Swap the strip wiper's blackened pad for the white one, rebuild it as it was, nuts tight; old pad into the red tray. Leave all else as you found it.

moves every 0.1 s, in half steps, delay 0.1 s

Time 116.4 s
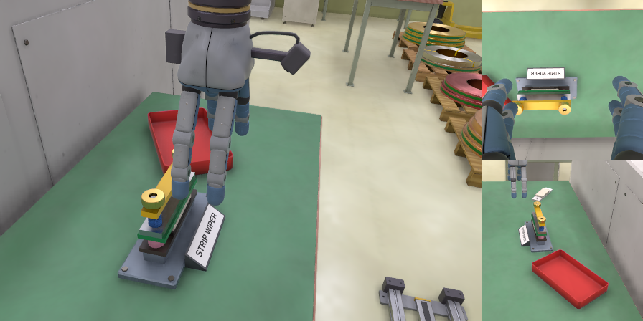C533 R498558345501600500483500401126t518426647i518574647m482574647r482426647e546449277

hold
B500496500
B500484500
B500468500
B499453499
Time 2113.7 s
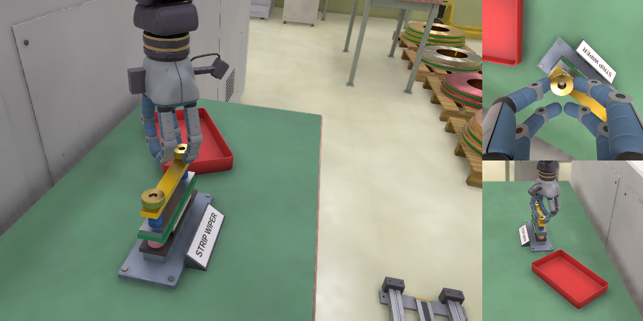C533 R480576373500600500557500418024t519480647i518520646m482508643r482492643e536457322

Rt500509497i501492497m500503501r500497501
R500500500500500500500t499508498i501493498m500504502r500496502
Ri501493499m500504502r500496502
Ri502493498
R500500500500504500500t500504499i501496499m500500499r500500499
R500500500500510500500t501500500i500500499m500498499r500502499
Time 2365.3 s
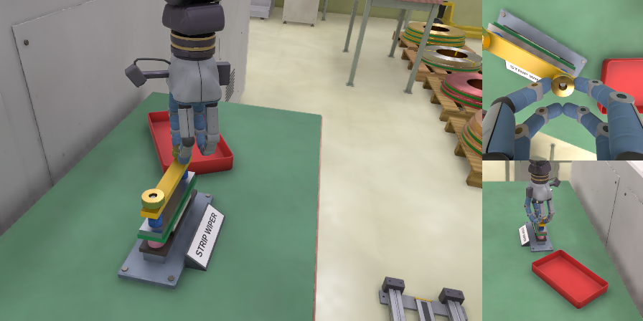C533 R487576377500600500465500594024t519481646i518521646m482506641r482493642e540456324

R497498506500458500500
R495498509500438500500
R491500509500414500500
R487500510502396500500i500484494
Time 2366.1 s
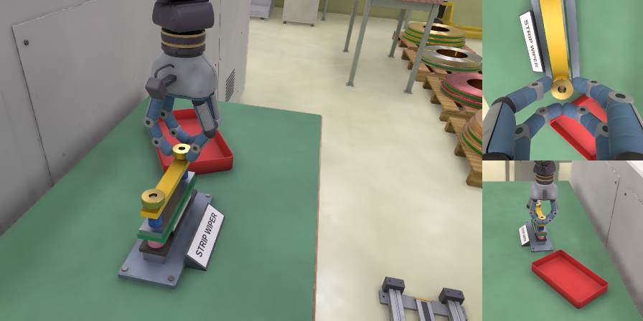C533 R484576380500600500400500508023t520480646i518519646m482506642r482493642e537458325

R482500498502382502500t499509497i501489497m500501500r500499500
R483500494502382502500t499509497i501490497m500502501r500498501
R485500490502382500500t499508497i501491498m500502501r500498501
R486500487500382500500i501492498m500502501r500498501
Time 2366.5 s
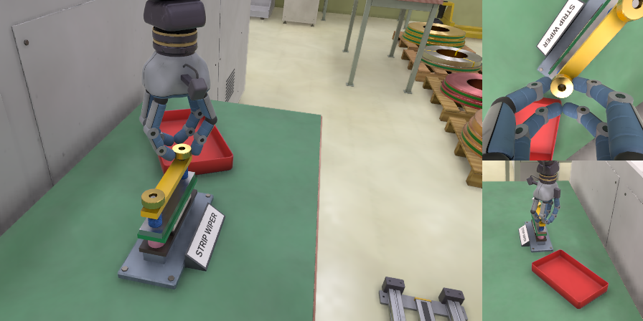C533 R480576379500600500426500433024t519480647i518520646m482507643r482491643e536458325

R492500483500382500500t499507498i501492498m500503501r500497501
R492500485502382502500i501492498m500502501r500498501
R498500482502382502500i501492498
R502500482500386500500i501493498
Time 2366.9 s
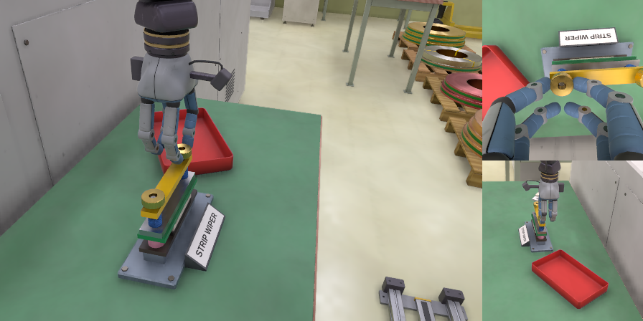C533 R479576376500600500499500400025t519479647i518520647m482510644r482489644e535458324

R504500485500406500500t500505498i501495498m500503501r500497501
R505500489500430500500i501496499m500504501r500496501
R501500492500460500500i501495499
Ri501495499
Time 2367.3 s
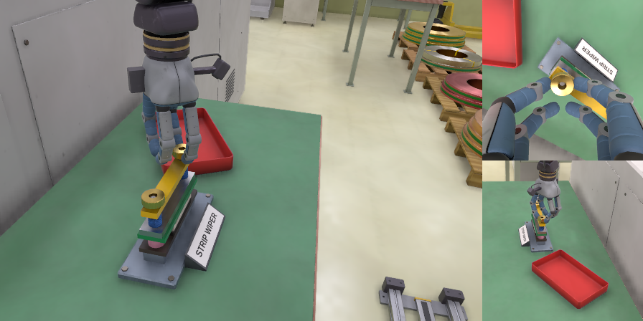C533 R480576373500600500556500417025t519479647i518521647m482512645r482486645e536457322

Rt499507498i501493498m500498499r500502499
Rt499509498i501491497m500496499r500504499
Rt499507498i501492498
R500498500500506500500t500502499i500498499m500500501r500499500
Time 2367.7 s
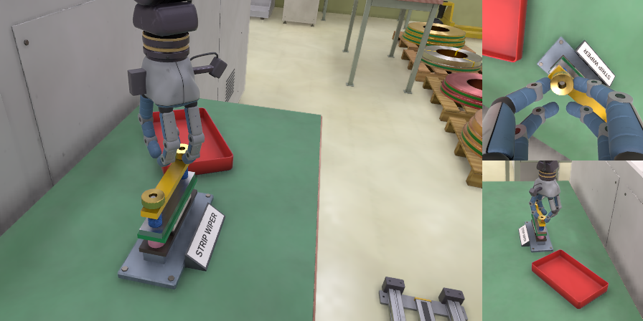C533 R480576373500600500558500419025t519480647i518520647m482511644r482488644e536457322

R500498502500514500500t500499500i500501500m500503501r500497501
R498500504500530500500m500504501r500496501
R497500506500546500500t500499500i500501500m500504500r500496501
R497500510500574500500i500502500m500503500
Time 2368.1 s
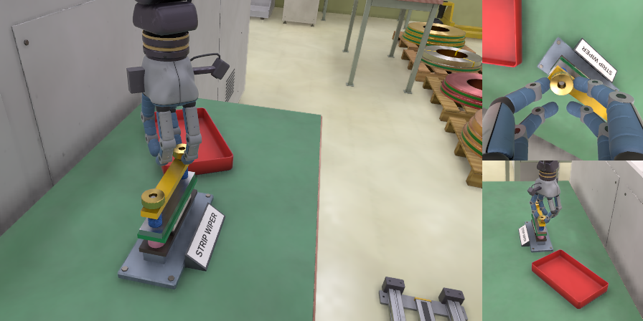C533 R479576374500600500542500409028t519477647i518522647m482514645r482485645e536457323

R498500514500598500500t501497499i500504500m500504500r500496500
R500500518498612500500t500493499i500507500m500510501r500491501
R502500518498616500500i500505500m500511501r500490501
R506500517498616500500t500497500m500509501
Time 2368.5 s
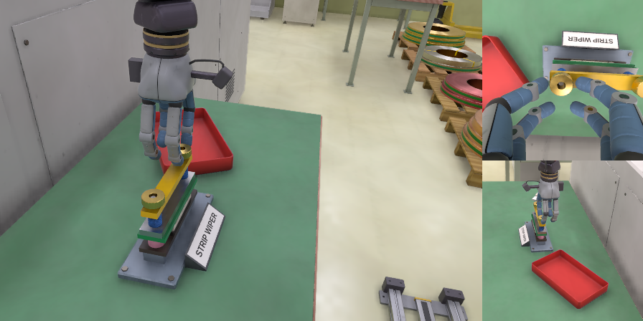C533 R479576377500600500470500405040t519471646i518527647m482522646r482478646e535458324

R510502515500616500500m500506501r500495501
R514502513500616500500
R515500508500616500500t500501500r500498500
R515500506498616500500
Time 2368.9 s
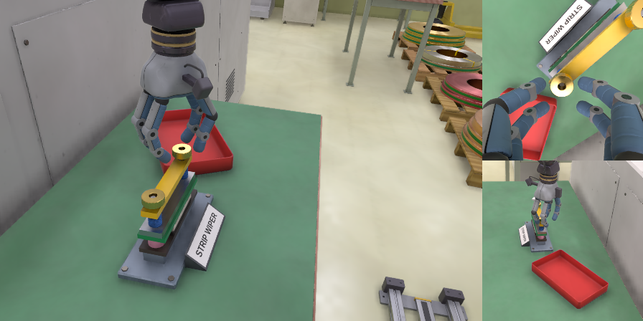C533 R481576380500600500415500448040t519471646i518528647m482527646r482473647e536458325

R517500504498616500500r500499500
R518500500498616498500
R518500496498616498500
R515500494500616500500
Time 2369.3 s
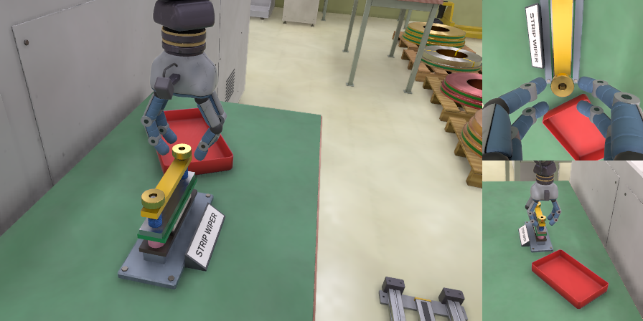C533 R485576380500600500407500536040t519472646i518528647m482527646r482472647e538457325

R515500490500616500500
R511500487500616500500
R508500485498616500500
R506500483498616500500
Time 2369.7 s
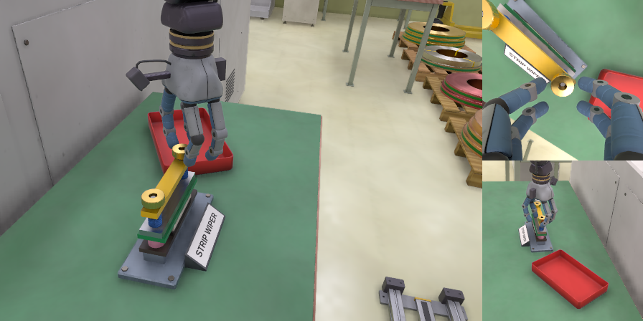C533 R487576377500600500462500592040t519472646i518528647m482527646r482472647e540456324

R502500484498616500500
R498500482498616500500
R496500482500616498500
R492500485500616498500
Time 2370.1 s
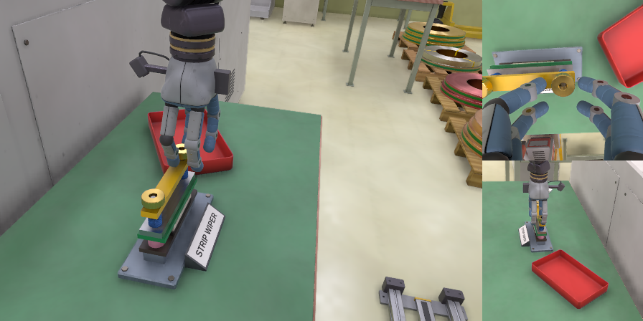C533 R487576374499600500531500595040t519472646i518528647m482527646r482472647e540455322

R488502487500616500500
R487500489498616500500
R485500492498616500500
R483500496498616500500
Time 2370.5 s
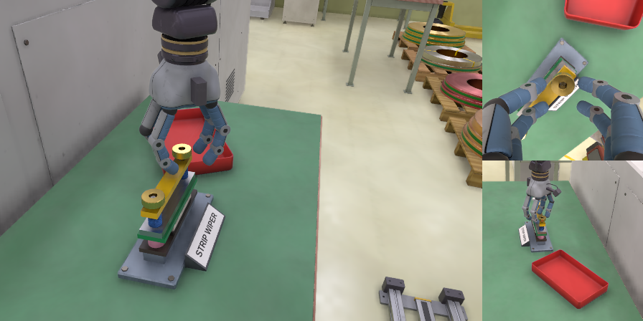C533 R485576372500600500594500533040t519472646i518528647m482527646r482472647e539455321

R482500498500616500500
R482500502500616500500
R484500504500608500500
R490500503498570500500
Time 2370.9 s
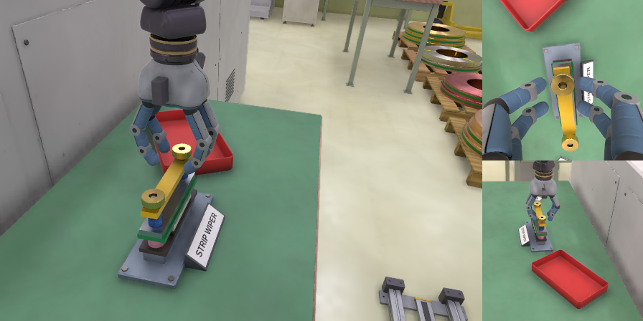C533 R482576372500600500593500464040t519472646i518528647m482527646r482472647e538456321

R496500500498530500500
hold
hold
Rt500501500i500498500m500499500r500502500
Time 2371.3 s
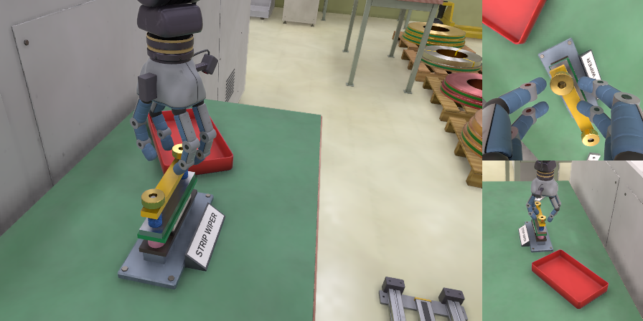C533 R481576372500600500583500444040t519472646i518528647m482527646r482472647e537456322

Rt500505500i500495500m500495500r500505500
Rt500508500
Rt500504500i500495500m500495500r500505500
Rt500504500i500494500m500495500r500505500
Rt499499500m500495500r500505500
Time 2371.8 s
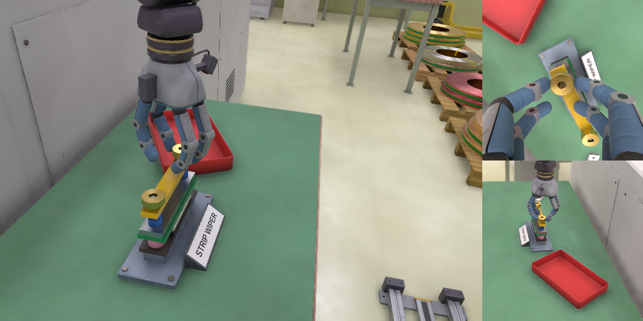C533 R481576372500600500583500445029t519478646i518523647m482523646r482477647e537456322

Rt499502499i500497499m500497499r500503499
Rt500507498i500491496m500493497r500508497
Rt500511497i500485494m500488495r500513495
Rt500511496i500484494m500488495r500513495
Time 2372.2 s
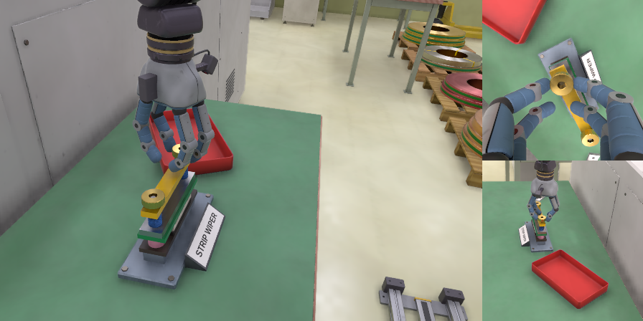C533 R481576372500600500583500445025t518479646i518520646m482514644r482486644e537456322

R500500500500498500500t500512496i500483494m500490497r500510497
R500500500500490500500
R502500498502478500500
R506500497502458500500i500482494
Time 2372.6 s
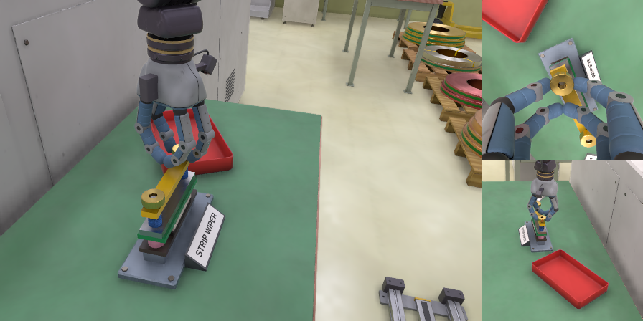C533 R481576372500600500586500448024t518480646i518520646m482507642r482493642e537456322

R510500497500438500500
R514500498500414500500
R516498498502396500500
R516498502502384500500
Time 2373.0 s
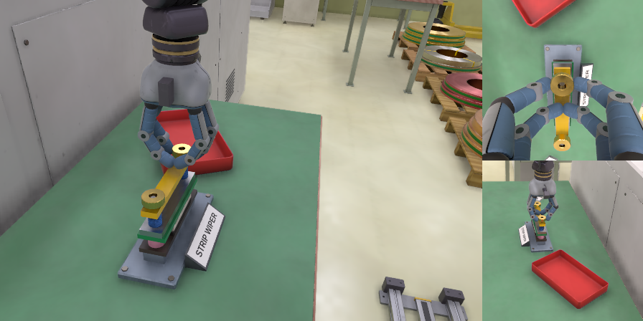C533 R484576371500600500600500504024t519480646i518520646m482507642r482493642e538455321

R517500504500380500500
R515500510500380500500
R513500511500380500500
R510500515502382502500
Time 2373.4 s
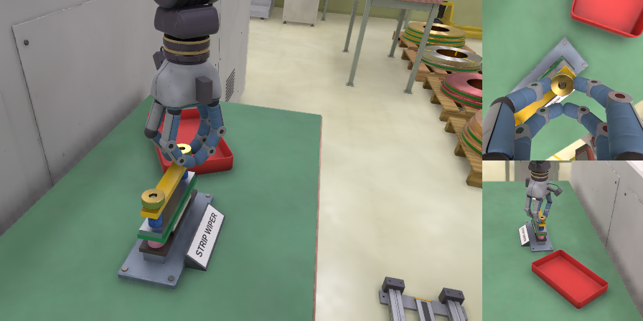C533 R487576373500600500565500576024t519480646i518520647m482507642r482493642e540455321

R506500515502382502500i501483494r500502499
R504500516502380500500
R500500518500380500500
R498500516500380500500t499510497i501483494m500499500r500501500
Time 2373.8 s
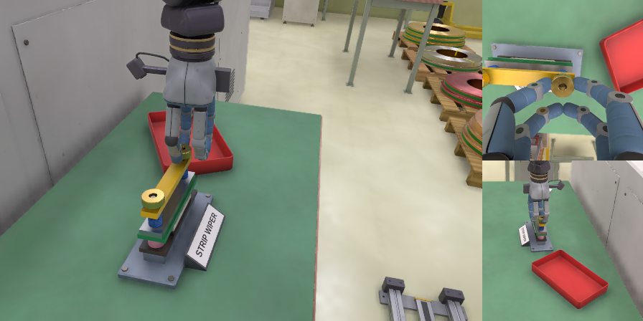C533 R487576376500600501498499600024t519481646i518520647m482507642r482493642e540455322

R496500517500380500500t499509497i501484495
R489500513502380500500i501484495
R489500513502380500500i501486495m500499500r500500499
R485500510502380500500t499508497i501486495m500501500r500499500
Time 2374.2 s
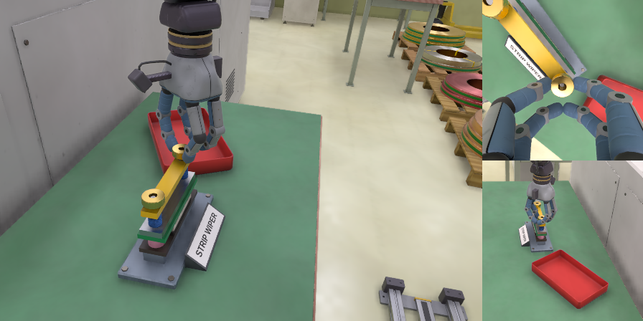C533 R486576379500600500419500558024t519480646i518520647m482507642r482493642e539457325

R485500508502380500500t499507498i501487496m500502501r500498501
R485500506502382500500i501488496
R482500500500382500500t499509497i501485495m500499500r500501500
R482500498500380500500i501486495
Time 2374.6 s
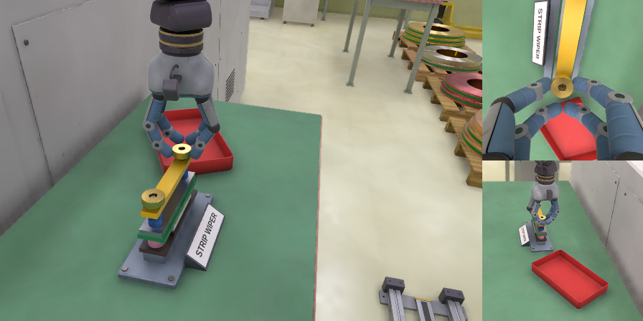C533 R482576380500600500402500480024t519480646i518520647m482509643r482491643e537458326

R483500490500380500500t500508497i502488496m500501500r500499500
R485498490502380502500t499509497i502487496m500501500r500499500
R486498487502382502500i502488496
R492498483502382500500i502487496m500499500r500501500
